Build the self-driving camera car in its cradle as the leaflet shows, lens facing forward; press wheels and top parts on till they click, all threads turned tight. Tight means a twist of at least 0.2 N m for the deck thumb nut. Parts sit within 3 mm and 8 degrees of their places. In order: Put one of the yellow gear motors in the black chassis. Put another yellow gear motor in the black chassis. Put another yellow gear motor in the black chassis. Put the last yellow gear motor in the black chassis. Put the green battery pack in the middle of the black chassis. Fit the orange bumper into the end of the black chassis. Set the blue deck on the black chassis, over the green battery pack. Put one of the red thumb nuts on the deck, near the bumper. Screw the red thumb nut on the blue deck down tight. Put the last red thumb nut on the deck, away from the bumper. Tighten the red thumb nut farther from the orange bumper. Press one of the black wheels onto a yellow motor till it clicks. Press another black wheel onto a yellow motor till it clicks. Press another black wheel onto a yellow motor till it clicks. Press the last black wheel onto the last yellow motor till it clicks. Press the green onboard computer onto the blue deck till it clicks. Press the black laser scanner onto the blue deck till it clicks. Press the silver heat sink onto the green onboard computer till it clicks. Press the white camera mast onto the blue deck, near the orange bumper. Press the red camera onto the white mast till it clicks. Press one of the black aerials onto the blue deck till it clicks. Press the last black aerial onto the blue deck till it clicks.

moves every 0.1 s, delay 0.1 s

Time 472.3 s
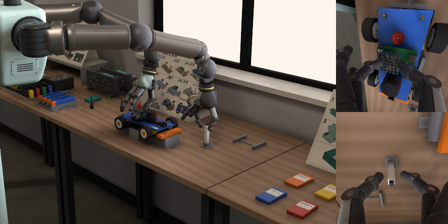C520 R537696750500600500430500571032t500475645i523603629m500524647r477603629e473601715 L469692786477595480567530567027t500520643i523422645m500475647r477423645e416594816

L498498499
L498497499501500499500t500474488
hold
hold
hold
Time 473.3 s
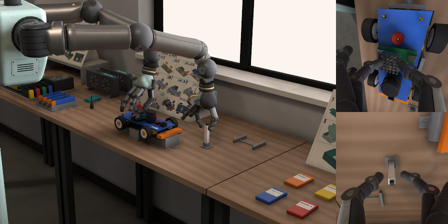C520 R537696749500600500430500571032t500475645i523603629m500524647r477603629e473601715 L469692786478596480568530568027t500520643i523422645m500475647r477423645e416594818

L497505502
hold
hold
L497501502
L497497502
L498497501
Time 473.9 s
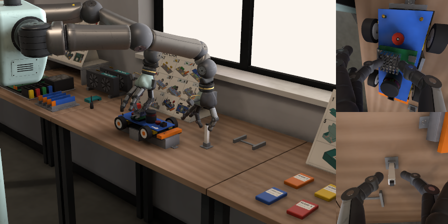C520 R537697749500600500430500571032t500475645i523603629m500524647r477603629e473601715 L469692786478595480567530567027t500520643i523422645m500475647r477423645e416594818

L498497500
hold
hold
L501501502
L503503503501500499500
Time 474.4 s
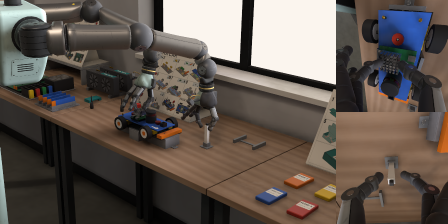C520 R537696750500600500430500571032t500475645i523603629m500524647r477603629e473601715 L469691786478596481568529568027t500520643i523422645m500475647r477423645e416593818

L502504502
L499505501500500500500
hold
hold
Lt500479491m500540478
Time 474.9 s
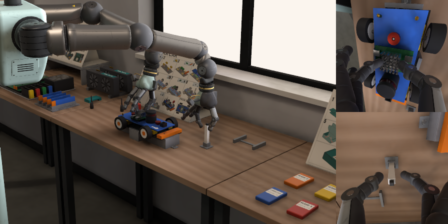C520 R537697750500600500430500571032t500475645i523603629m500524647r477603629e473601715 L470693787478596481568529568027t500520643i523422645m500475647r477423645e416595816

L498500500500501500500t500493498m500515495
L498500500500500500500t500501500m500499500
hold
Lt500501500m500499500
L497499500500501500500t500501500m500499500
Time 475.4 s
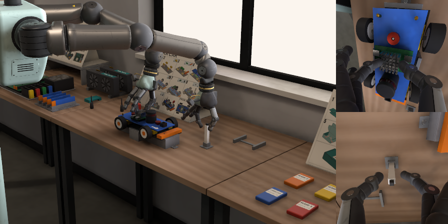C520 R537697750500600500430500571032t500475645i523603629m500524647r477603629e473601715 L470693787478596481568529568029t500521643i523422645m500474647r477423645e417595816

L497498500t500504500i500498499m500497500r500498499
L498496500501499499500t500509501i500491495m500493500r500491495
L497496499503499496500t500515501i500486493m500491499r500484491
L496496498506500493500t500512501i500482489r500483490
L496497496507500492500t500508501i500486491r500485490
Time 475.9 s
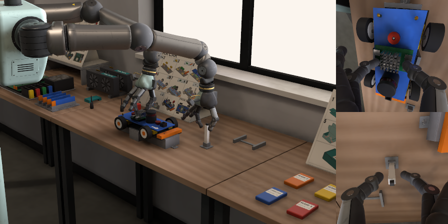C520 R537697749500600500430500571032t500475645i523603629m500524647r477603629e473601715 L470692787482597484569524569047t500531644i523411639m500467647r477411639e416594818

L496497496508500491500i500490492m500499500r500490493
L497496496507500491500i500494495r500494495
L497496496506500493500
L497498498504500496500r500498498
Li500499499r500497497
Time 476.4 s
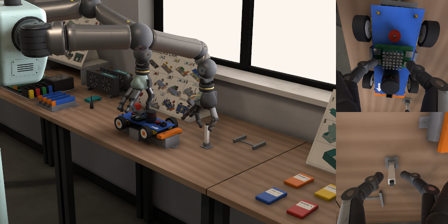C520 R537696749500600500430500571032t500475645i523603629m500524647r477603629e473601715 L469691785496600497571505570054t500536645i523398630m500465647r477400632e414590823

hold
L499499501
Lr500496497
hold
L499501500r500498498
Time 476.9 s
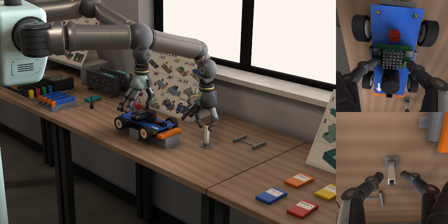C520 R537697750500600500430500571032t500475645i523603629m500524647r477603629e473601715 L469691785497600498571504570054t500536645i523398629m500465647r477398630e414589823

L499504501
L498506501e501503498
L498506501499500500500e501503498
L498504501
hold
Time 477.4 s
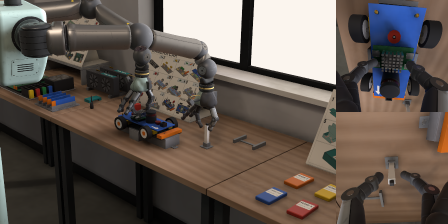C520 R537696750500600500430500571032t500475645i523603629m500524647r477603629e473601715 L470694785496600497571505570054t500536645i523398629m500465647r477397629e414590823

L498500500
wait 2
Lt500497500m500504500
Lt500495500m500505500
Lm500505500
Lt500495500m500505500
Lt500495500m500505500
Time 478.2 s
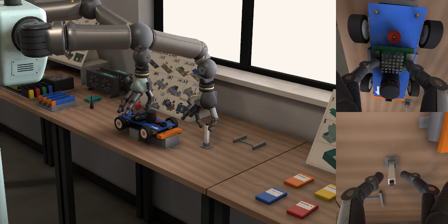C520 R537697750500600500430500571032t500475645i523603629m500524647r477603629e473601715 L469694785496600497571505570047t500533645i523398629m500469647r477397629e414590823

Lt500495500m500505500
Lt500495500m500505500
Lt500498500m500502500
Lt500488497i500502502m500519494r500503502
Lt500476491i500505504m500537483r500506505
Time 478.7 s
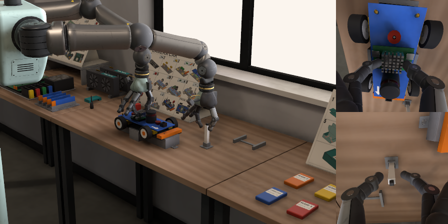C520 R537697750500600500430500571032t500475645i523603629m500524647r477603629e473601715 L469694785496600497571505570037t500528645i523398629m500474647r477398629e414590823

Lt500466484i500506505m500548471r500506505
Li500506505m500546472r500506505
Lt500466485i500506505m500547472r500506505
L498502501t500467485i500507505r500507505
L498506501i500507504r500507504
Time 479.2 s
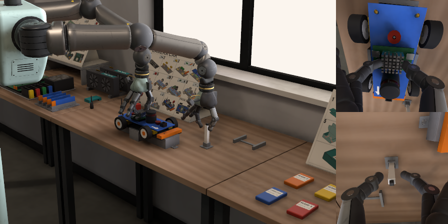C520 R537697750500600500430500571032t500475645i523603629m500524647r477603629e473601715 L469694785496600497571505570033t500526644i523406636m500476646r477406636e414590823

L499507500i500507504r500507504
L498510500i500507504r500507504
L498510500500500500500i500507504r500507504
Li500507504r500507504
L498505500i500506503
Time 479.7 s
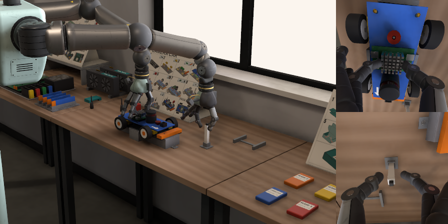C520 R537696749500600500430500571032t500475645i523603629m500524647r477603629e473601715 L470695785497600497571504571033t500526644i523417643m500475646r477417643e414591823

L498501500
L498498500
L498495500
L498495500
hold
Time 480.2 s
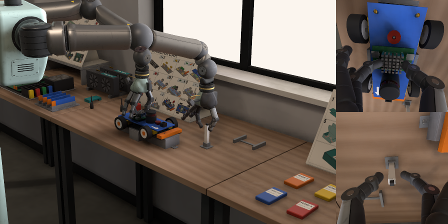C520 R537697750500600500430500571032t500475645i523603629m500524647r477603629e473601715 L470695785496600497571505570033t500526644i523421645m500476646r477421645e414591823

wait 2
Lt500474490m500538481
Lt500491498m500514496
L498497501t500501500m500500501
L498498500m500499500
L498499500t500500499
L498499500500501500500t500500499m500500499
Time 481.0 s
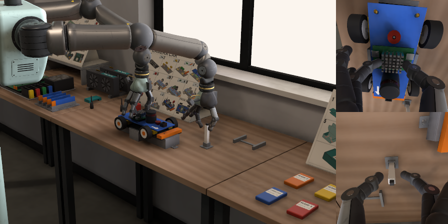C520 R537696750500600500430500571032t500475645i523603629m500524647r477603629e473600715 L469694785497600497571505570037t500528645i523421645m500473647r477421645e414591823

L498493501t500502499m500498499
L498485501t500507500i500492496m500493499r500492496
L498479500t500508501i500485491m500493500r500486492
L498479500t500505501i500484490r500487492
L498488500i500485490r500489492
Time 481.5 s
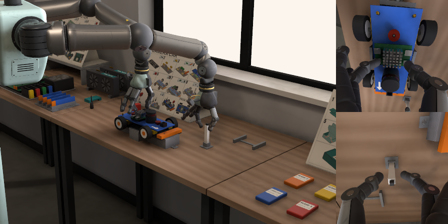C520 R537697750500600500430500571032t500475645i523603629m500524647r477603629e473601715 L470689785497600497571504570048t500534644i523415641m500468646r477414642e413587824

L499496500i500490492r500490492
Li500494495r500491493
Li500498498
R497500500 L498498502t500502500m500498500
R500509502 L497493510502501500500t500503500i500497498m500497500r500499499
